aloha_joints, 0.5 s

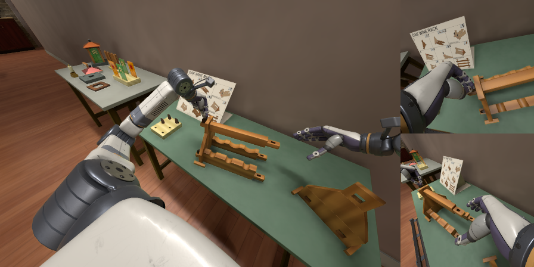R joints 56 22 -33 79 85 -78 16, 601 -32 1052, -40 57 -71, 82 57 0, 91, tips 15 -6 124, 22 99 126, 4 100 125, -12 101 122, -27 99 105. L joints 28 58 -5 113 55 -92 52, 529 375 1037, 4 -30 -95, -91 -40 9, 0, tips 16 -42 124, 24 -50 125, 5 -53 127, -10 -43 56, -22 -42 51. Torso joints 706. Base. Head 40 44. Camera 110 51 1421, 55 46 -69, 64 -77 0
[0.492, 1.004, -0.088, 1.979, 0.962, -1.602, 0.913, 0.00, 0.016, -0.042, 0.124, 0.024, -0.050, 0.125, 0.005, -0.053, 0.127, -0.010, -0.043, 0.056, -0.022, -0.042, 0.051, 0.978, 0.379, -0.583, 1.385, 1.475, -1.361, 0.285, 0.94, 0.015, -0.006, 0.124, 0.022, 0.099, 0.126, 0.004, 0.100, 0.125, -0.012, 0.101, 0.122, -0.027, 0.099, 0.105, 0.706, 0.000, 0.000, 0.000, 0.699, 0.768]

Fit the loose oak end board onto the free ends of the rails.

[0.476, 0.995, -0.101, 1.968, 0.949, -1.590, 0.911, 0.00, 0.016, -0.056, 0.119, 0.022, -0.044, 0.123, 0.005, -0.042, 0.121, -0.010, -0.043, 0.056, -0.021, -0.041, 0.051, 1.072, 0.482, -0.494, 1.029, 1.710, -1.707, -0.144, 0.94, 0.015, -0.006, 0.124, 0.021, 0.098, 0.125, 0.004, 0.100, 0.125, -0.012, 0.101, 0.122, -0.027, 0.100, 0.105, 0.705, 0.000, 0.000, 0.000, 0.698, 0.768]
